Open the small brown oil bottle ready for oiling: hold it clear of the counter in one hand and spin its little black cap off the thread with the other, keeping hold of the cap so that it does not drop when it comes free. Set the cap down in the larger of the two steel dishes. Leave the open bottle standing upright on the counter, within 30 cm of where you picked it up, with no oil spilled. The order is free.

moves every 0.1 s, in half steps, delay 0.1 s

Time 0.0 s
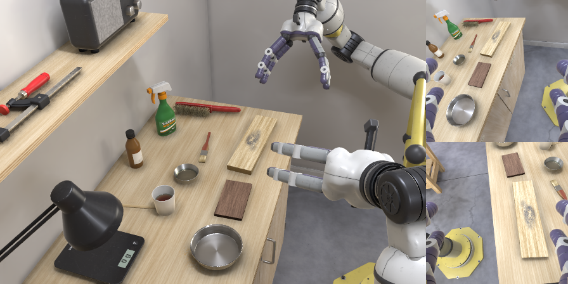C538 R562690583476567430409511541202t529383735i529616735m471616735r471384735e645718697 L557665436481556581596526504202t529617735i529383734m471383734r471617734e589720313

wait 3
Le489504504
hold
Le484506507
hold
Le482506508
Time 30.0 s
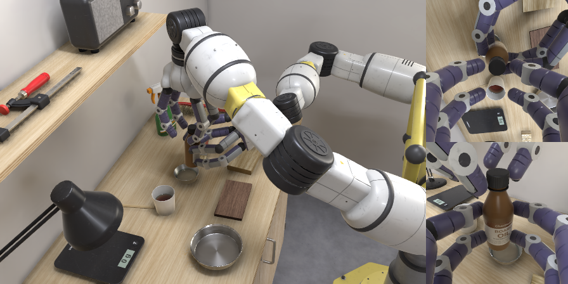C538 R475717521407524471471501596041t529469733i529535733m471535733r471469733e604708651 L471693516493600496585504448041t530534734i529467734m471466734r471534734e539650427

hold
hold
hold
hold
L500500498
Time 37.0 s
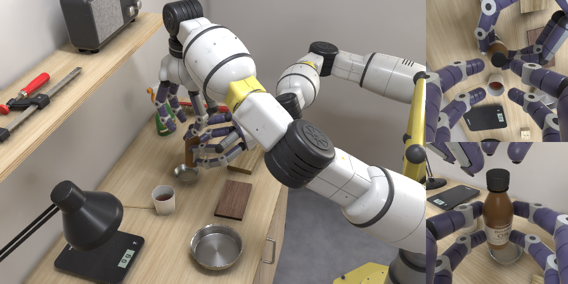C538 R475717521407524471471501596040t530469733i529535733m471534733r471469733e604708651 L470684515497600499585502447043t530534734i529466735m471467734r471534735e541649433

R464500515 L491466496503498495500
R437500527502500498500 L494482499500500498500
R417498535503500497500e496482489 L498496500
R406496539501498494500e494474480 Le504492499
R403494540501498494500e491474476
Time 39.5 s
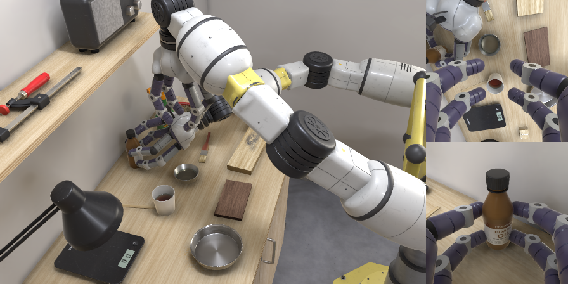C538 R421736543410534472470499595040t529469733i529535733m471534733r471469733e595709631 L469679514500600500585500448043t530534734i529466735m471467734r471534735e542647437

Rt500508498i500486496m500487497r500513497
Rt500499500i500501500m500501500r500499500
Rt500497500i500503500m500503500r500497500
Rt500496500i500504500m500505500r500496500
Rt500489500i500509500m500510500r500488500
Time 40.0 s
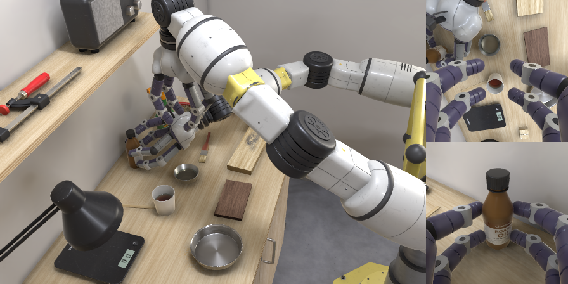C538 R421736543410535473470499595048t529465734i529538733m471537733r471465734e595709631 L469679514500600500585500448043t530534734i529466735m471467734r471534735e542647437

Rt500489501i500510501m500510501r500488501
Rt500493501i500505501m500505501r500492501
Ri500500501
hold
Ri500499500
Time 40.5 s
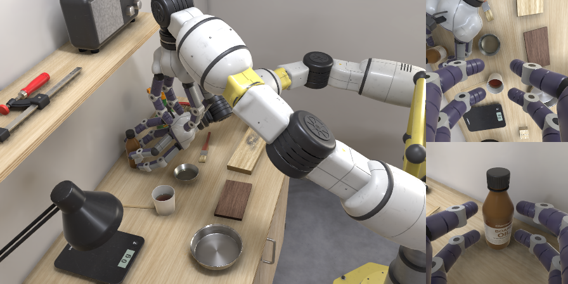C538 R421736543410535473470499595064t529455735i529545734m471545735r471455735e595710631 L469679514500600500585500448043t530534734i529466735m471467734r471534735e542647437

R502500500500500502500
R502500500499500506500
R502502502496500509500
R503502503495500511500
R503502503495502511500
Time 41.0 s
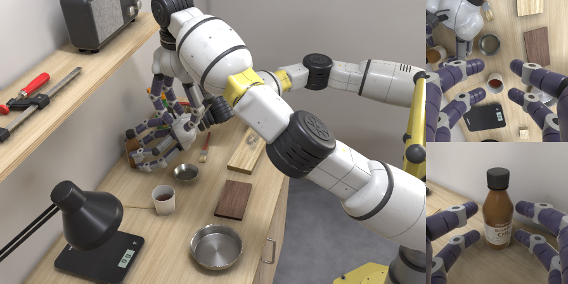C538 R421736543409529472470499596064t529455735i529545734m471545735r471455735e595714634 L469679514500600500585501448043t530534734i529466735m471467734r471534735e542647436

R502500502496502509500
R500500500497500505500
R500500502
hold
R500500500500500502500
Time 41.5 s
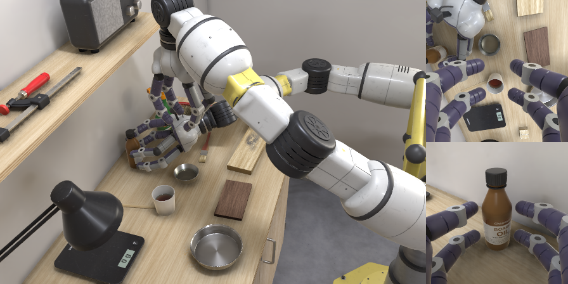C538 R421736544407525472471500596064t529455735i529545734m471545735r471455735e596719635 L469679514500600500585501448043t530534734i529466735m471467734r471534735e542647437

hold
hold
Rt500505500i500495500m500495500r500506500
hold
Rt500505500m500495500r500506500
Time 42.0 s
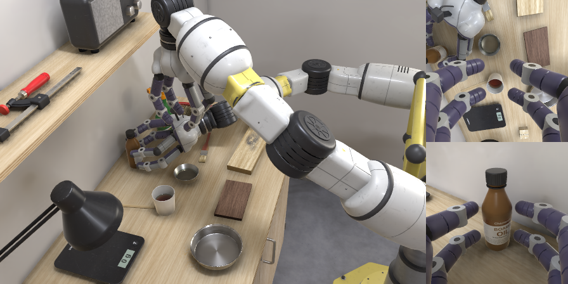C538 R421736544407524472471500596057t529459735i529542734m471541735r471459735e596720635 L469679514500600500585500448043t530534734i529466735m471467734r471534735e542647437

Rt500505500i500495500m500495500r500506500
Rt500505500i500496500m500495500r500506500
Rt500505500i500496500m500495500r500506500
Rt501500500i500500501m500495500r500506500
Rt500501500i500499500m500499500r500502500
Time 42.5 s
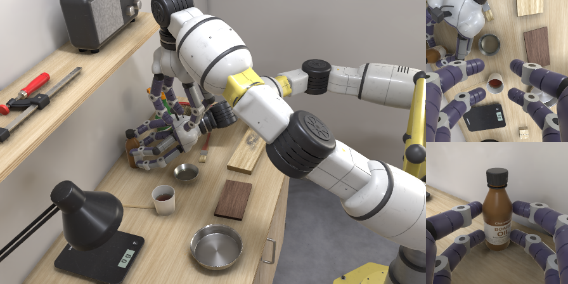C538 R421736544407524472471500596048t529464735i529538735m471536735r471466735e596720635 L469679514500600500585500448043t530534734i529466735m471467734r471534735e542647437

Rt500514495i500480494m500481494r500520493
Rt500528489i500460484m500462484r500538483
Rt500537484i500447476m500448475r500552474
hold
Rr500549476
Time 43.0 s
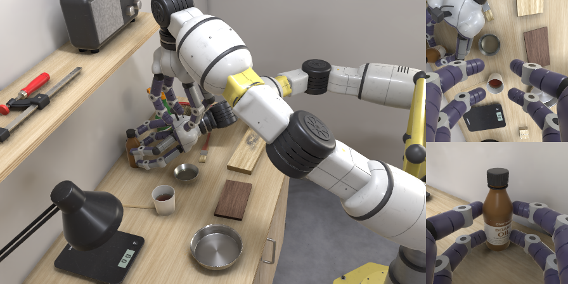C538 R421736544407524472471500596043t530467733i529536734m471534734r471469734e596720635 L469679514500600500585500448043t530534734i529466735m471467734r471534735e542647437

hold
hold
R507480497 L500502500
R514458493e506464510 L500504500500502500500
R532432486e505448513 L500504500
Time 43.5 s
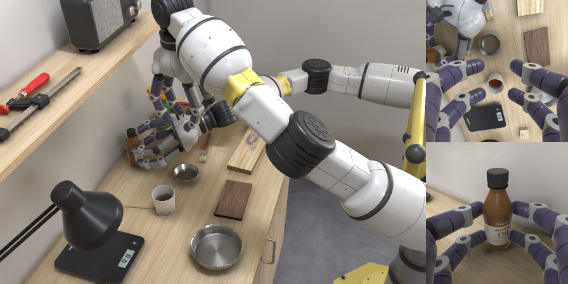C538 R423732543407524472471500596043t530467733i529536734m471534734r471469734e596717636 L469680514500600500585500448043t530534734i529466735m471467734r471534735e542647436

R547422480 L500506500500504500500
R568426472 L498508500500504500500
R583448465 L498510500500506500500
R595474457 L498510500500506500500
R597492458e515498534 L500512502500508500500
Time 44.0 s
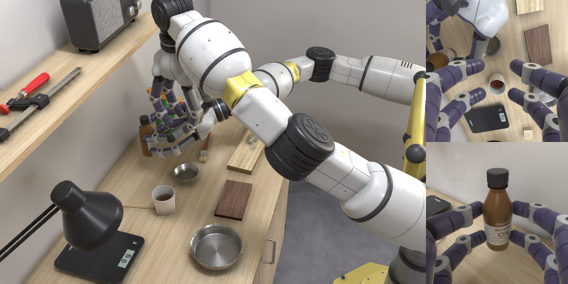C538 R442716535407524473472500596043t530467733i529536734m471534734r471469734e600709644 L469682514499600500583501444043t530534734i529466735m471467734r471534735e541648435

R600502454 L500512502500508500500
R600504456 L498512502500508500500
R600506456 L498510502500508500500
R592504461e507498514 L500510502500508500500
R575504465e505494507 L500512502500506500500
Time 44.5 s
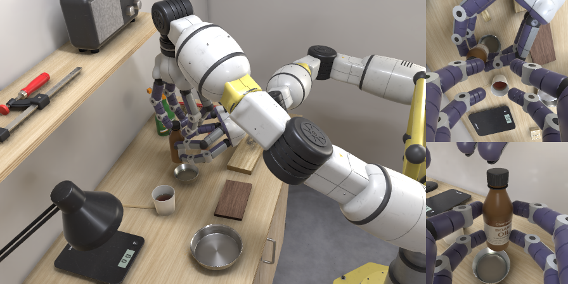C538 R468717524407523472472500596043t530467733i529536734m471534734r471469734e603711650 L468685515499600500578501437043t530534734i529466735m471467734r471534735e540650434

R553502475e503494505 L500510500500504500500
R525502487 L498508500500504498500
L500508500
L498508502
R500502500 L500506500
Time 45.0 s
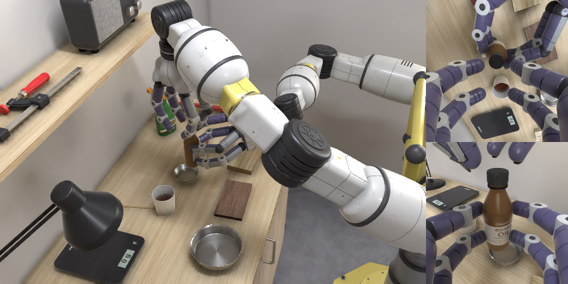C538 R475717521407524472471500596043t530467733i529536734m471534734r471469734e603710650 L468688515500600500576500435043t530534734i529466735m471467734r471534735e539651433

hold
L500500500
hold
hold
L502512500500500502500
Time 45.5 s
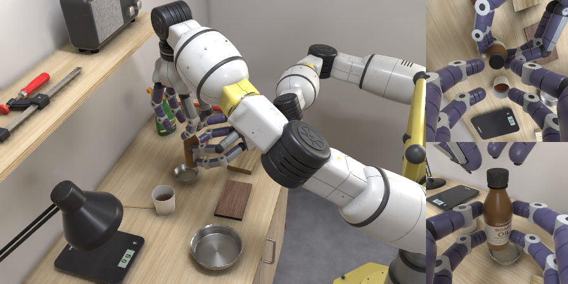C538 R475717521407524472471500596043t530467733i529536734m471534734r471469734e603710651 L468688515500600500576500435043t530534734i529466735m471467734r471534735e539651433

L502524502497500503500
L500530500497498503500
L500526502
L500514500
hold
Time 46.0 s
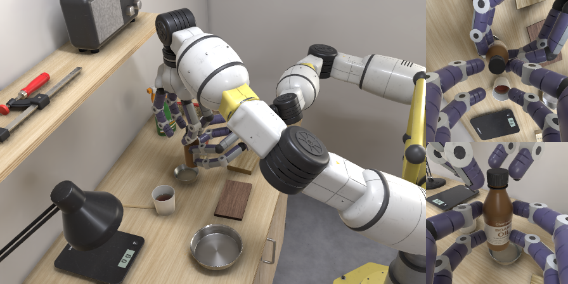C538 R475717521407524472471500596043t530467733i529536734m471534734r471469734e603710651 L468694515498600499577501436043t530534734i529466735m471467734r471534735e538653430

hold
hold
hold
L502498500
hold
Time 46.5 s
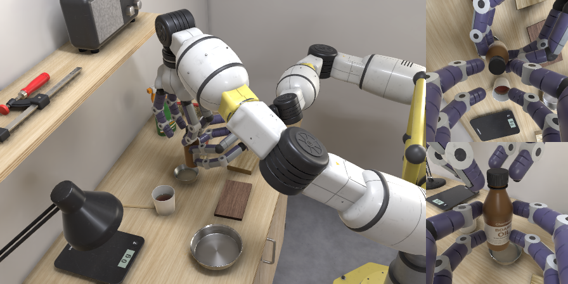C538 R475717521407524472471500596043t530467733i529536734m471534734r471469734e603710651 L468694515498600499577501436043t530534734i529466735m471467734r471534735e538653430

hold
hold
hold
hold
hold
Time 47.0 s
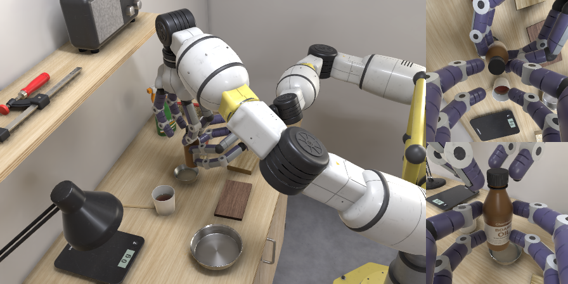C538 R475717521407524472471500596043t530467733i529536734m471534734r471469734e603710651 L468693515498600499577501436043t530534734i529466735m471467734r471534735e538653430

L498500500
hold
hold
Rt500534486i501448475r501549477
hold
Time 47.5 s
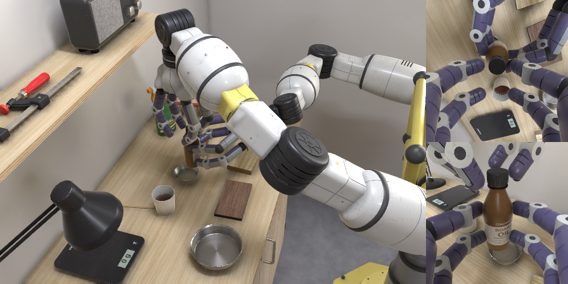C538 R475717521407524472471500596043t530467733i529536734m471534734r471469734e603710651 L468693515498600499577501436043t530534734i529466735m471467734r471534735e538653430

hold
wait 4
L502500502
hold
hold
hold
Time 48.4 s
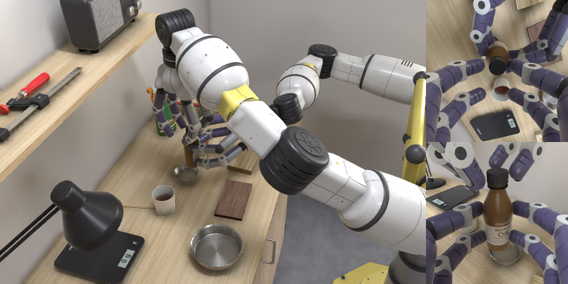C538 R475717521407524472471500596043t530467733i529536734m471534734r471469734e603710651 L468693515498600499577501436043t530534734i529466735m471467734r471534735e538653430

hold
hold
hold
L498500498
hold
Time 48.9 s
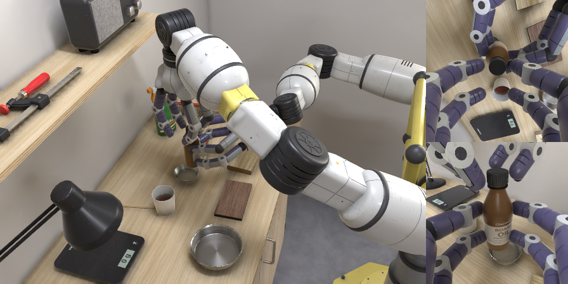C538 R475717521407524472471500596043t530467733i529536734m471534734r471469734e603710651 L468693515498600499577501436043t530534734i529466735m471467734r471534735e538653430

hold
hold
Ri501448475m501449475r501549477
hold
Rt499534486i501448475m501449475r501549477
